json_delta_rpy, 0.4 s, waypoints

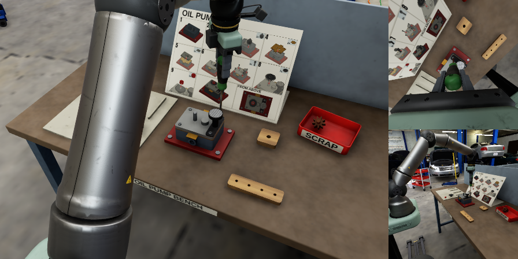R 637 28 252, 0 0 -100, -74 -67 0, 33. Camera -47 -217 741, 64 31 -70, 43 -90 -1

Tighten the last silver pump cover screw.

{"arm": {"position": {"x": -0.1, "y": 0.0, "z": -7.0}, "rotation": {"roll": 0.1, "pitch": -0.2, "yaw": 5.7}, "grip": 0.01}}
